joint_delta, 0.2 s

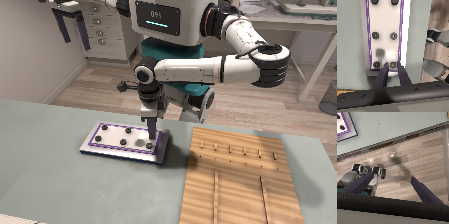R joints 124 80 -95 129 -67 108 -127, 299 -329 230, 0 0 -100, 0 -100 0, 128. L joints 93 42 -101 114 -92 81 17, 400 157 47, -1 0 -100, -83 -56 0, 29. Torso joints 324. Base. Camera 766 479 587, -61 -42 -67, -57 82 0

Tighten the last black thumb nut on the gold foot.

R502498502498503502501500 L505500497502501499776500 T498 B500500500
